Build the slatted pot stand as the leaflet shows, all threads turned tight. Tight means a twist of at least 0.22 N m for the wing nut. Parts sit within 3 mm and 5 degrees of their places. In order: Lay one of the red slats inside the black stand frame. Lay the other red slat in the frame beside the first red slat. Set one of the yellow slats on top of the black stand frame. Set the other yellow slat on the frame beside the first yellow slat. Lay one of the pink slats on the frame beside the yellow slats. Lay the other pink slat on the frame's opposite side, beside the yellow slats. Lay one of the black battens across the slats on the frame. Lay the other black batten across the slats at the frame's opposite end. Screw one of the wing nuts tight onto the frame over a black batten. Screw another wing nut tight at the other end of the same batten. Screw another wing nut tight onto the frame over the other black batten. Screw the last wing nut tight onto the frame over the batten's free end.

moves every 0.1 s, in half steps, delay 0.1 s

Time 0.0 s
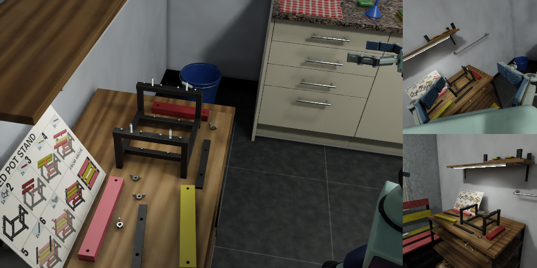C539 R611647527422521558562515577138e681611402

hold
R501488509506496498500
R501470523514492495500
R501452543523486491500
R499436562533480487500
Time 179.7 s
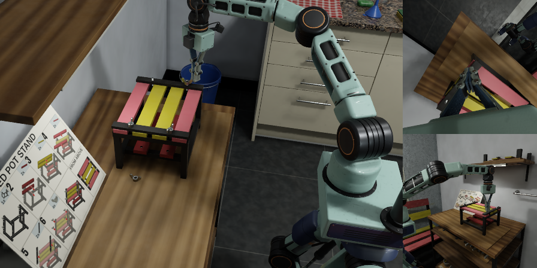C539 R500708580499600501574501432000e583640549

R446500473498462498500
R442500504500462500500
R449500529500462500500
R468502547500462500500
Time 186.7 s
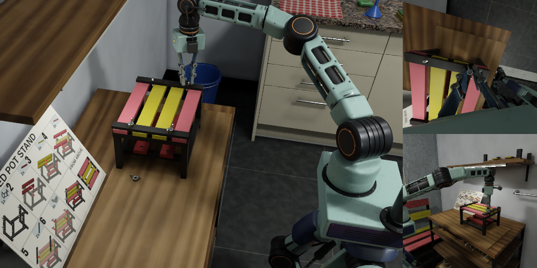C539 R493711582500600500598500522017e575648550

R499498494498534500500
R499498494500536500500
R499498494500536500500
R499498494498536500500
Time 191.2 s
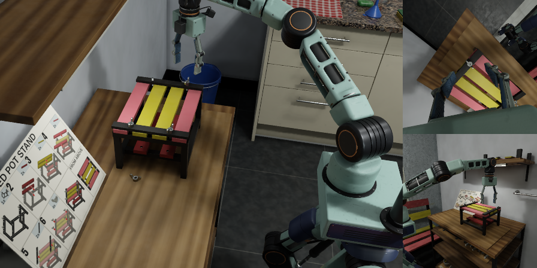C539 R493696582500600500573500431084e571640544

hold
hold
B503498500
B511491500
R500502500 B522482500
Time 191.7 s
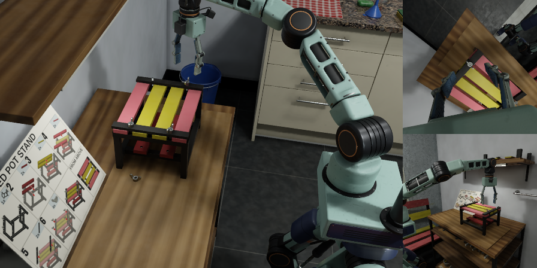C539 R492696582499600500573500431084e570640546

B530476500
B532475500
B527478500
B518485500
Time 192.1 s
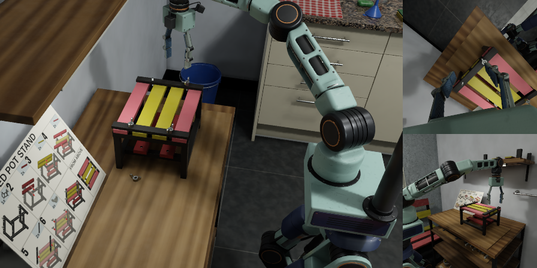C539 R480696596500600500573500431084e559640558

B507494500
hold
hold
hold
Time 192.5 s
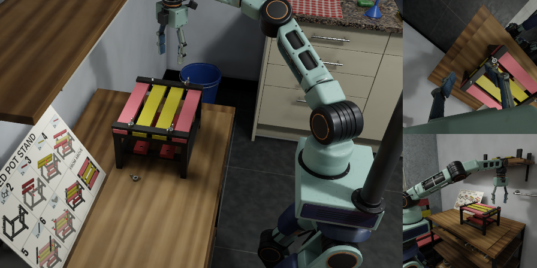C539 R479696597500600500573500432084e558640560

hold
hold
R496484482500498500500
R491470463500494500500
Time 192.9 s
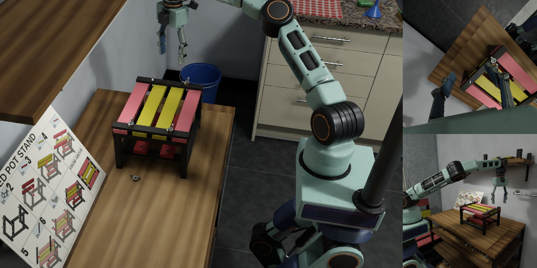C539 R479696597500600500573500432084e558639559

R482472430500482500500
R475486405500468500500
R471498389500458500500
R472504387498454500500
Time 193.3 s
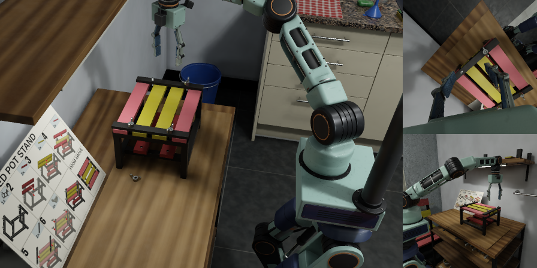C539 R475691580500600500584500446084e559633556

R473510389498450498500e489496491
R471512389498446500500e481502491
R471516389498444500500e478504489
R472518387500442500500
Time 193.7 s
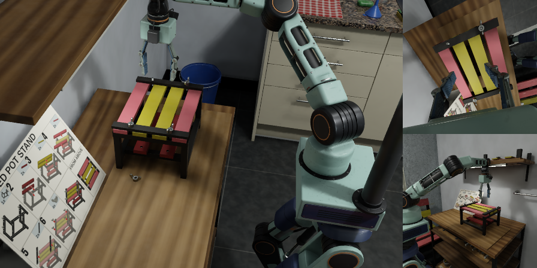C539 R469693556500600500598500482084e556633554

R471520389500440500500
R471524389498438500500
R471526389498438500500
R473530391498438500500e451524479
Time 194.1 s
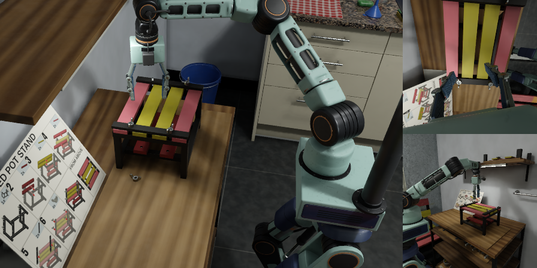C539 R463698531500600500596500528084e547634549

R473532391498440500500e448530477
R473538393500440500500e446530471
R472544397500442500500
R473552403498444500500
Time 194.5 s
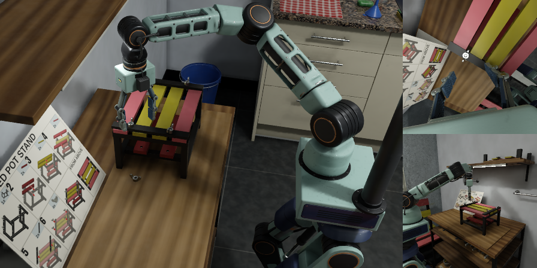C539 R457705507500600500573500569084e535641542

R477566420498448502500
R483582438498450502500
R490596473500454502500e476556503
R497606505500458500500
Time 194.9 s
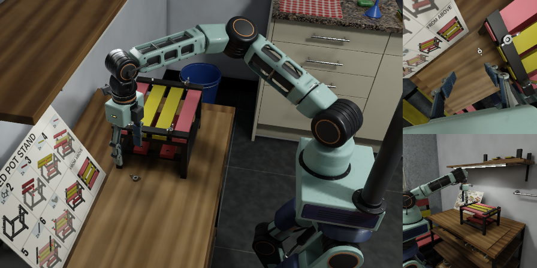C539 R452721491500600500541500591084e526651538

R503594524498466500500
R506574527498476502500
R505552524498488502500
R502532516500496500500
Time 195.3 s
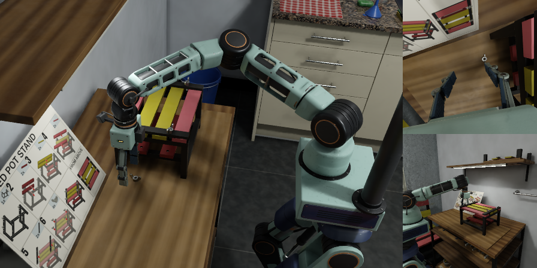C539 R453740495500600499519501598084e527660543

R501514508
R500504502
hold
hold
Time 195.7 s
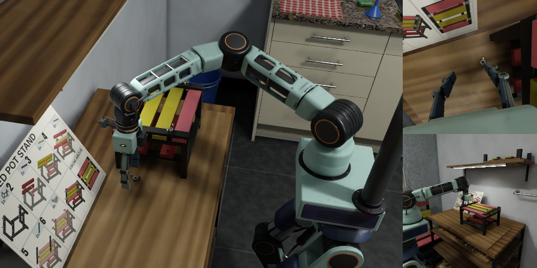C539 R453743497500600499518501598084e527660543

R502518512
R505538524
R506548525498500500500e507530519
R502548518e504532516
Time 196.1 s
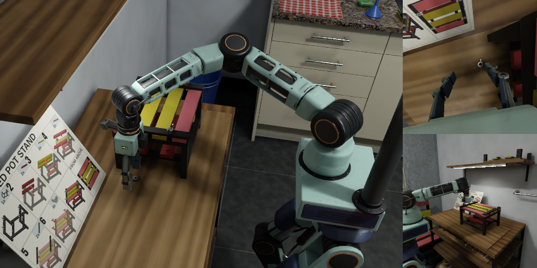C539 R454751501500600499518501598084e528664546

R501540510
R501528504
R500514502
hold
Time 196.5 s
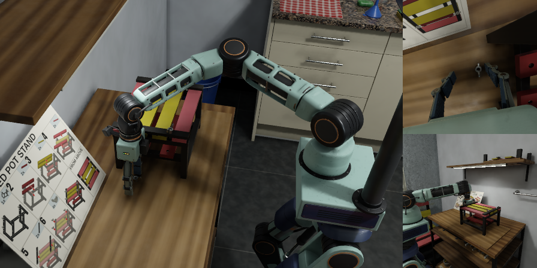C539 R454757502500600499518501598084e528668547

R500500500
R500500500500500500460
R500500500500500500460
R500500500500500500460
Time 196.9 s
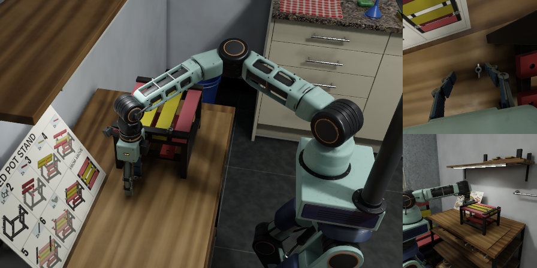C539 R454757502500600499518501598075e528668547

R500500500500500500460
R500500500500500500460
R500500498500500500460
R500500498500500500473
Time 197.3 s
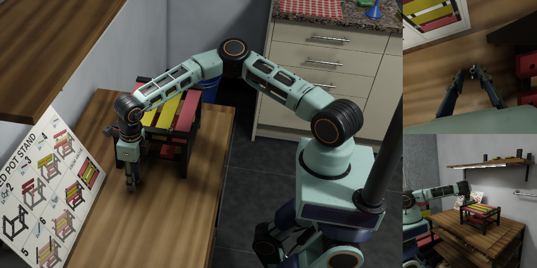C539 R454757502500600499518501598020e528668547

R500500500
hold
hold
hold
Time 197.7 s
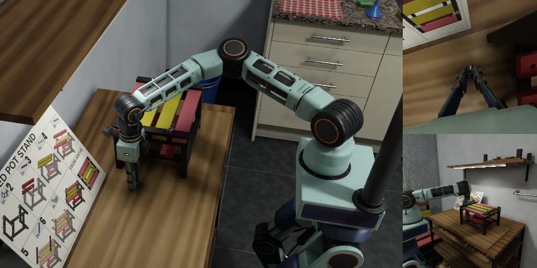C539 R454757502500600499518501598016e528668547

hold
R500474500500498500500
R500444500500494500500
R502416500500482500500
R502400498500470500500e510458497
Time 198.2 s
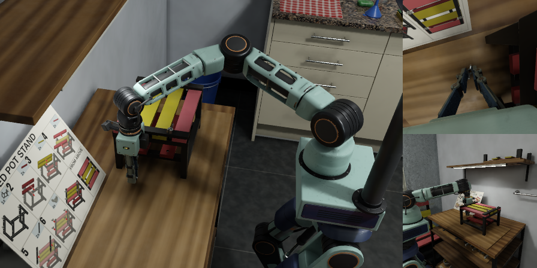C539 R454746502499600498511502599016e529662547

R500388500502462500500e509458493
R500384500502456500500e507456489
R500382500500452500500e506456487
R501390504500452498500e506460485
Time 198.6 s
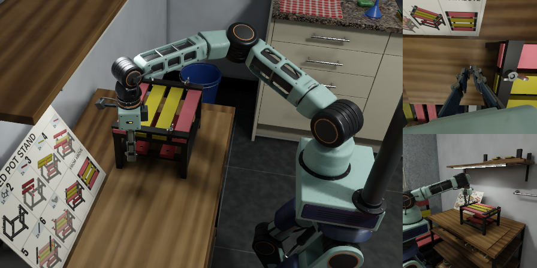C539 R454720502499600499479501598016e531652545

R504406512500456498500e507466489
R509424523502458500500e514474500
R517448552502456500500
R521468582500452500500
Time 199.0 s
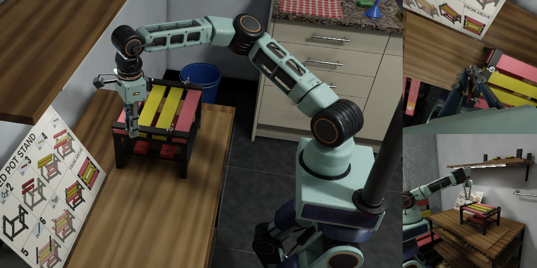C539 R456703508500600500447500585016e535646546

R522478602500448500500
R523482612500444500500
R522486614502442498500
R520488616502442498500e536498527
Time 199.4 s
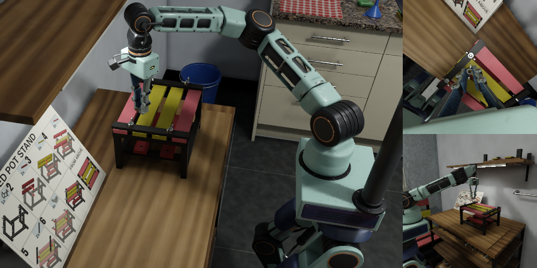C539 R461699532500600499417500556016e544647555

R519492612502444500500e534498524
R519492612502446500500
R519496612502448500500
R518502615500450500500
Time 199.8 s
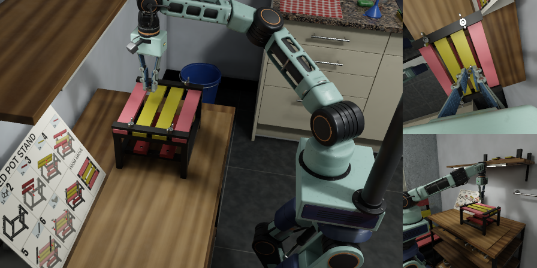C539 R465697557500600499402500519016e551648560

R518510615502454500500
R515518607502458500500
R508526590502466500500
R502530570502474500500
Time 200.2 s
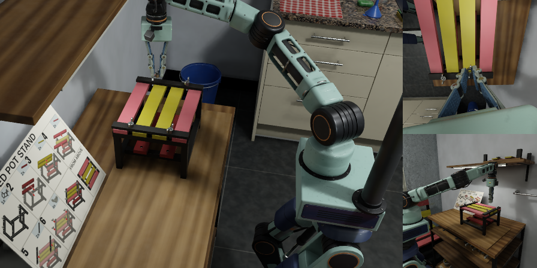C539 R468701580500600498401500488016e551652562

R490524544502484502500
R482516519
R487508506
R494504501502500500500
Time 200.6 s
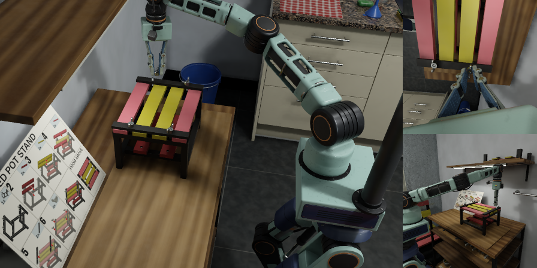C539 R466705586500600499402500481016e548655561

R500500500
hold
hold
hold
R496500501
